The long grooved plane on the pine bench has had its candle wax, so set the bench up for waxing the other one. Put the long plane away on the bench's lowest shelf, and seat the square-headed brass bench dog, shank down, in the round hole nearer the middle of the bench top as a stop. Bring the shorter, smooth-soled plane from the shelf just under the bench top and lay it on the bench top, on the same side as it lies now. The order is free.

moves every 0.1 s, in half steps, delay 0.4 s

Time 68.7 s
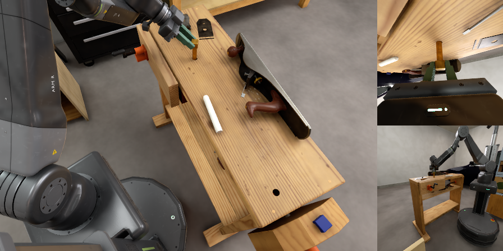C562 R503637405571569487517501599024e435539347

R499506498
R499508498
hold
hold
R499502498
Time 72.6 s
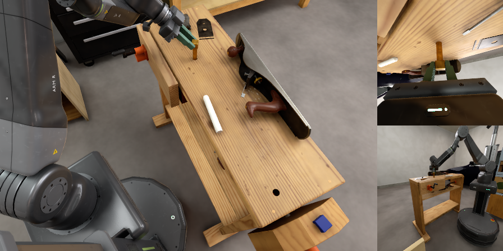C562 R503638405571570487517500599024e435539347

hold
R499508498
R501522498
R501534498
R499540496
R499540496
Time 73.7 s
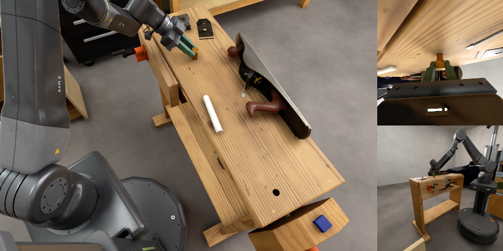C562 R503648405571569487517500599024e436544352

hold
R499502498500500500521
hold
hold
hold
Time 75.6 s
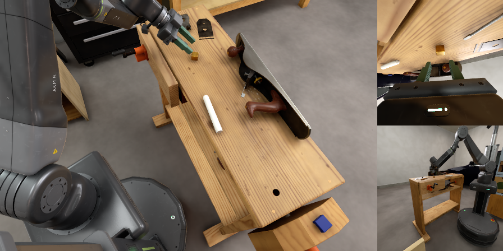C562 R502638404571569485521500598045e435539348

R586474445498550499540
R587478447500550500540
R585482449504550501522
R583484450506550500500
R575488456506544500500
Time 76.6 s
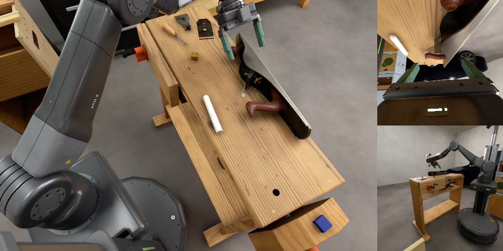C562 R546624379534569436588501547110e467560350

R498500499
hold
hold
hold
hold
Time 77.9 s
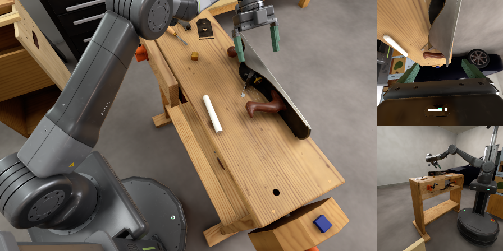C562 R553624375525571434593500536110e474567350

R501544481
R502556477
R504556476
R504548478
R505536480
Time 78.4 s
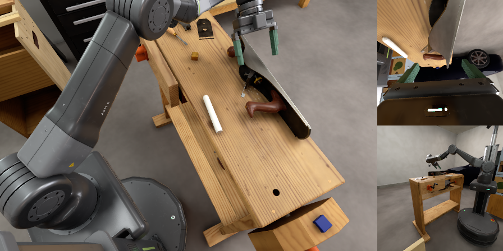C562 R553627374525571434593500536110e474567350

R504524484
R502512491
hold
hold
hold
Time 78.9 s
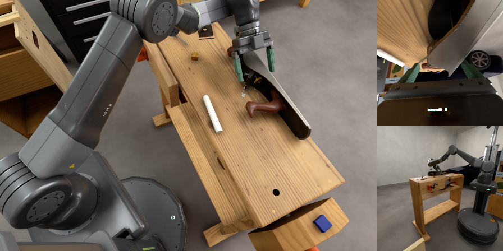C562 R554640368525570434593500536106e476567349

R498498499500498500460
R498498499500498500460
R498498499500500500460
hold
R499500498500500500460
R499500498500500500460
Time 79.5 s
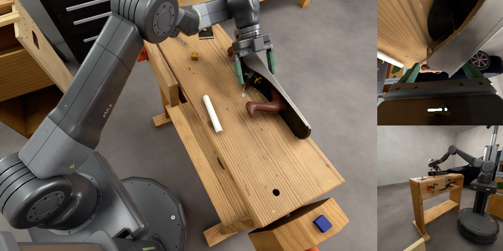C562 R555641368526570434593500536106e476567348

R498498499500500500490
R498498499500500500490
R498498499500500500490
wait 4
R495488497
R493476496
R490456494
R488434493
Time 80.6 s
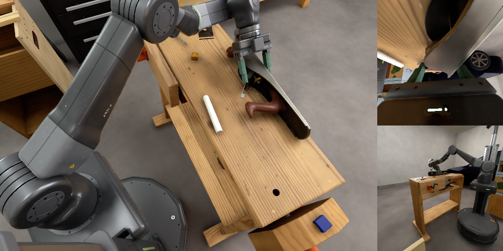C562 R555641368526570434593500536075e476567348

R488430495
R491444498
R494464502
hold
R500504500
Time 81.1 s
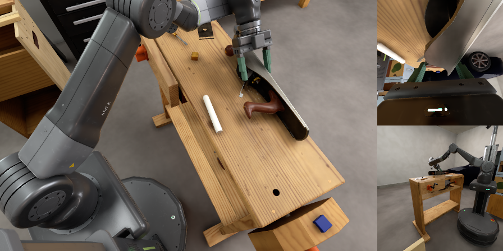C562 R553636366524571434593502536075e475563347

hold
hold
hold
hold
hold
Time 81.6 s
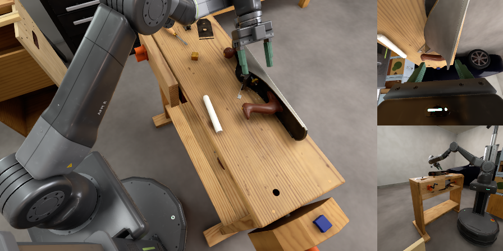C562 R552630367526570434593500536075e474560346

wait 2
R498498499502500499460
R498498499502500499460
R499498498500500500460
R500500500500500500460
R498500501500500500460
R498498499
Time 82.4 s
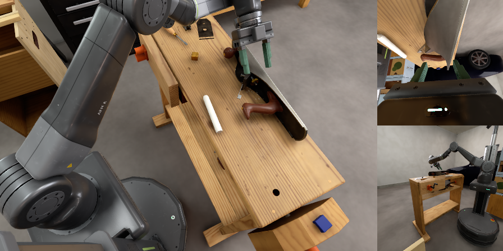C562 R552630367526571434593500536065e474560346

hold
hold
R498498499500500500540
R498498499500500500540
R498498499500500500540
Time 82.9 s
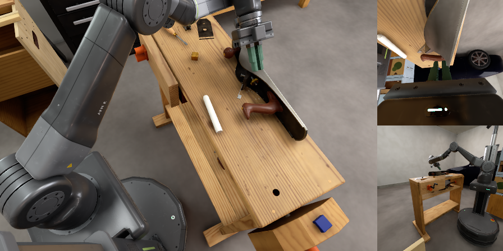C562 R552630367526571434593500536000e474560346

R499498498500500500540
R499498498500500500540
R498500499500500500540
R498500499500500500540
R498498499499500498523
hold
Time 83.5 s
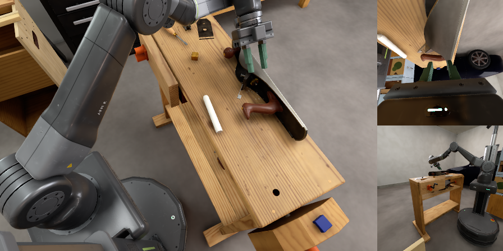C562 R552630367526571434593500536043e474560346

hold
hold
hold
R498510499
R497522497
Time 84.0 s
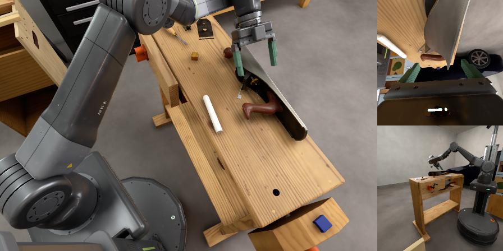C562 R552630367526570434593500536106e474560346

R495538497
R495544495
R495540497501498502500
R498528499
R498514499
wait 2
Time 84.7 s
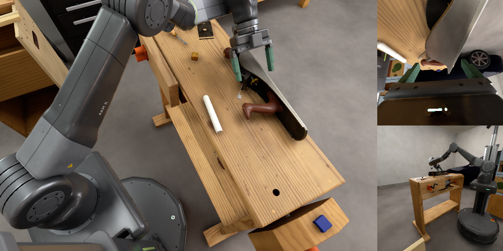C562 R552637366526570434593500536106e474562347

hold
R499498498500500500460
R499498498499500498460
R498498499499500498460
hold
R498498499500500500460
R497498497501502502460
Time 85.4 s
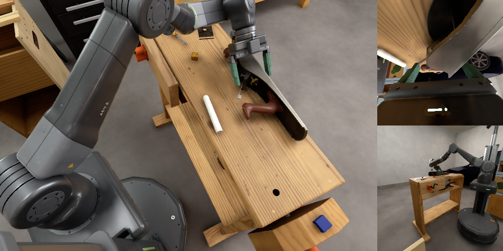C562 R552641366526571434593500537106e475563347

R498498499500500500490
R498498499500500500490
R498498499500500500490
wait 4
R498490499
R498478499
R493460496
R488442493
R486436494
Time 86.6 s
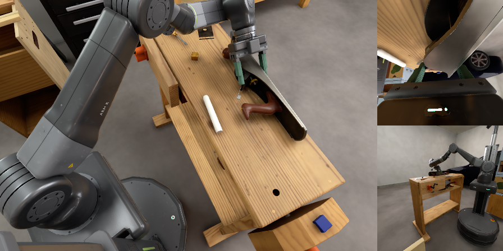C562 R552641366526570434593500537075e474563347

R489448497
R490470501499502498490
R496500501500502500460
R500506500500500500460
R499502498500500500460
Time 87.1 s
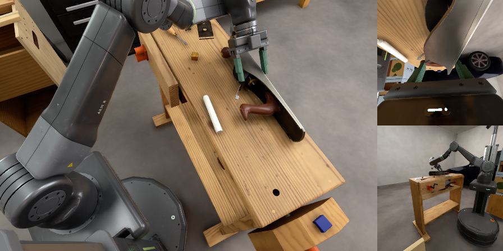C562 R550634365526571435593501537067e473558345

R499500498500500500460
R499500498500500500473
R498498499
hold
hold
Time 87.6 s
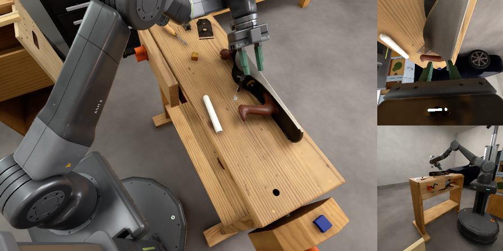C562 R549631365526571434593500537027e472556345

R498498499500500500540
R499498498500500500540
R499498498500500500540
R498500499500500500540
R498500501500500500540
R498498501500500500540
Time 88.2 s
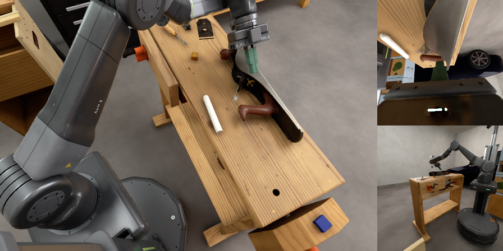C562 R549631365526571434593500537000e472556345

R499498498500500500540
R499498498500500500527
hold
R498498499
hold
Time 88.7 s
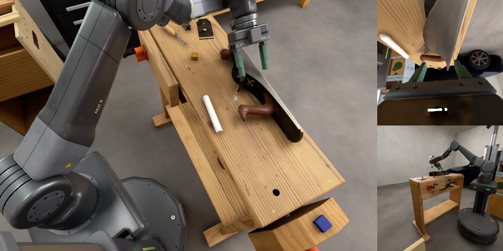C562 R549631365526571434593500537079e472557345

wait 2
R498506499
R495516497
R493528498
R493534496
R495530497
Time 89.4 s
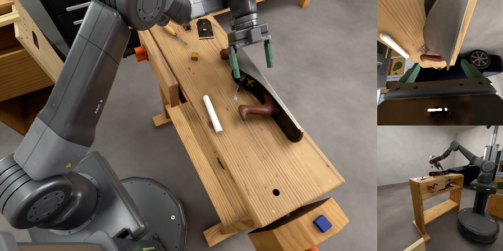C562 R549631365526571434593500537106e472557345

R498520499
R498510499
hold
hold
hold
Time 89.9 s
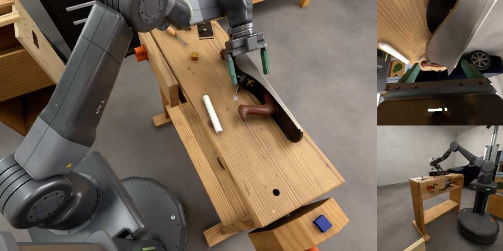C562 R548638365526571434593500537106e472559346

R498498499500500500460
R498498499500500500460
R499498498500500500460
hold
R499500498500500500460
R498500499500500500460
R496500499500500500490
R498500499500500500490
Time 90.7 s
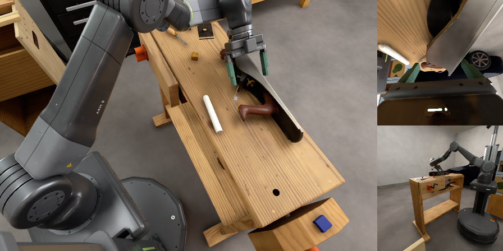C562 R548639364526571434593500537100e472559346

R498500499500500500490
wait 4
R498504499
R498510499
R498518499
R498524499
R498530499502500499500
R498534499
hold
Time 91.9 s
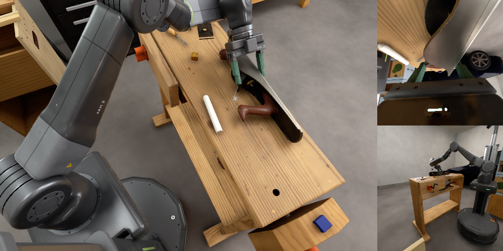C562 R548639364526571434593500537075e473559346

hold
hold
hold
R497506497
R498496492
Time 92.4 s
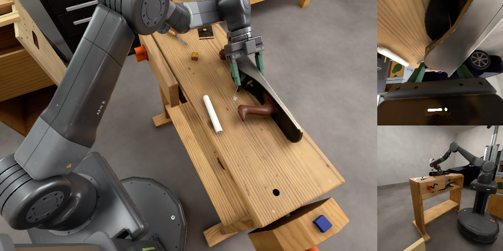C562 R548641365527570434593500537075e473561347

R499492475502496501500
R501490458502494501500
R504490447500492500500
R507490444498492499500
R506488446498492499500
R506488448499492498500
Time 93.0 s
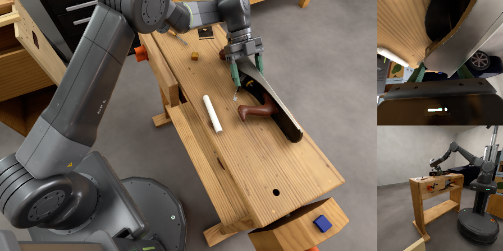C562 R548642364527571435592500538075e472559346

R506488455500492500500
R506488463499494498500
R502488479
R501488489498498499500
hold
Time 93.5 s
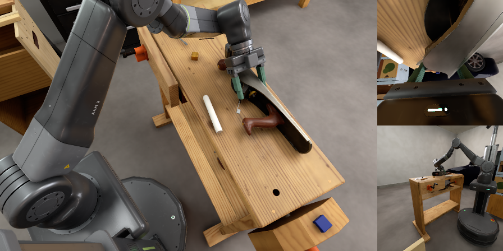C562 R549642351532571437589500545075e472550339

hold
R503488487498498501500
R505488472498494501500
R508486454498492501500
R508486442496490501500
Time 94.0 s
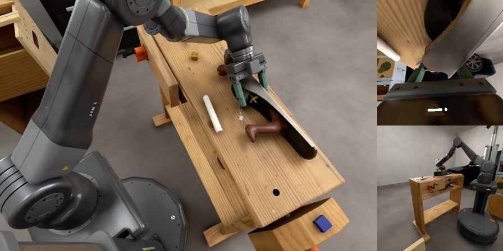C562 R550642347533571438588500548075e472547336

R509486437497488503500
R509486437497490503500
R507486438495490504500
R507486438495490504500
R509488435495490504500
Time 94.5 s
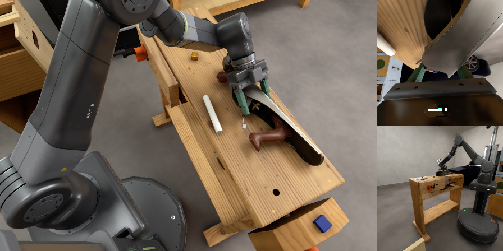C562 R551642338537571440584501554075e472543331

R510486439491490507500
R511484457485492514500
R513482480479496522500
R515482496475500528500
R515484502473502528500
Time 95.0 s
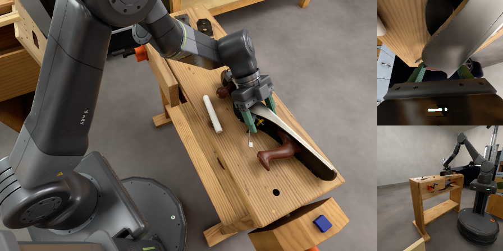C562 R554641323542571444578504562075e473537322

R516484504473502528500
R514486506473502528500
R514488506471502529500
R515488508470500527500
R515488508472500527500
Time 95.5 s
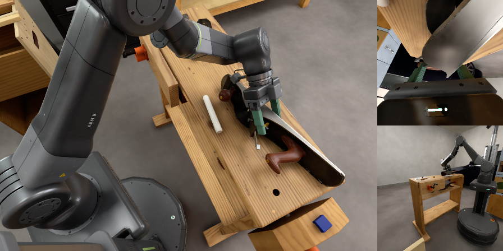C562 R557639321528568432572531562075e478542323

R515488508472502527500
R513490509474502526500
R512490507475502522500
R507488504480502516500
R503494503486502510460
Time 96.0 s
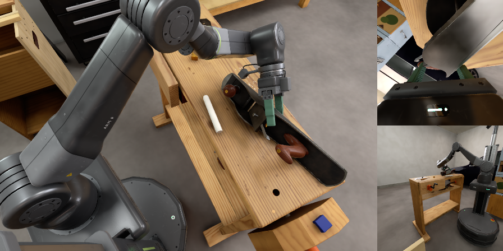C562 R561638324512557418559562552075e486556331

R501498502493500504460
R500498500498500501460
R498498501
hold
hold
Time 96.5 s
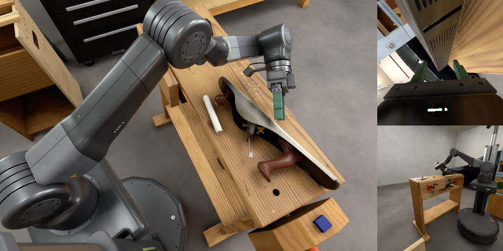C562 R564637326503544410547579540065e492571335

hold
R498496499500500500460
R498496499500500500460
R498498499500500500476
R498500501500500500514
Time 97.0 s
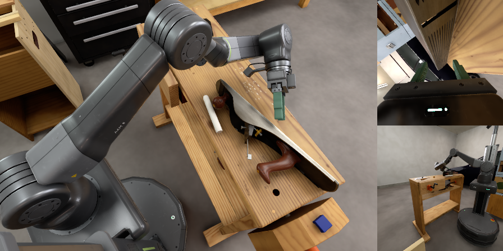C562 R564637326503544410547579540052e492572335

R494496500501500498500
R489490497504500493540
R477482492511500487540
R468476488517502479540
R461472488522502473540
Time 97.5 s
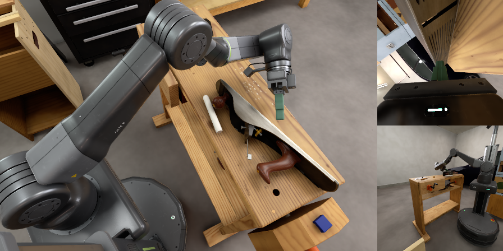C562 R564637326503544410547579540000e492572335

R463476487525502472540
R470480488525500472531
R478484488525500470517
R482488488525500470500
R483492490525502470500
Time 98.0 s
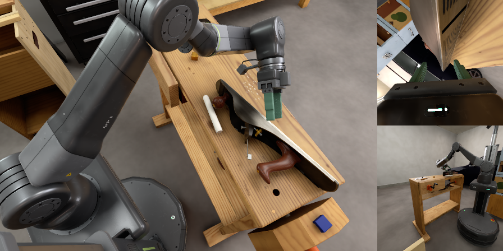C562 R557632323510554417560563549078e485556331

R483496490523500471500
R485500490523500471500
R486504487523500473500
R486506487523500473500
R487506491519500478500
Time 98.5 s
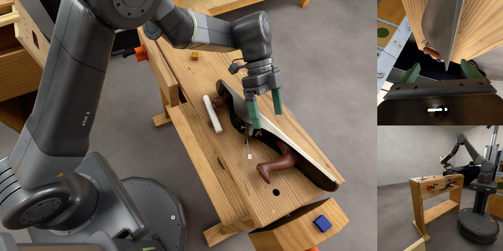C562 R552629320527567431574532559104e474538323

R491504496513500486500
R493502498506500492500
R496500499
hold
hold
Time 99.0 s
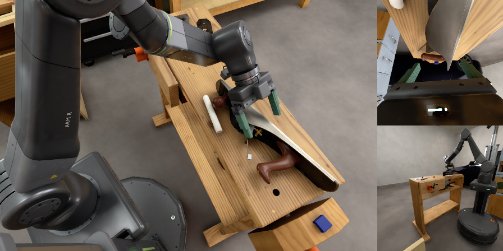C562 R549630318543571444578503563104e466529315

R498500499
R498510501
R496522501
R495536504
R495544504
R494540502
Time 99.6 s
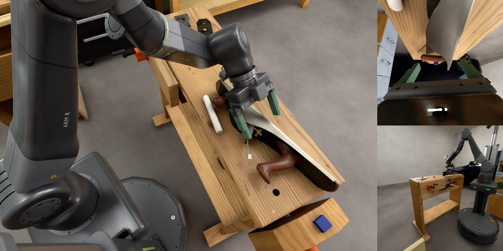C562 R549631318544571445578500563104e465528315

R496530501
R498514499
R498504499
hold
R498498501
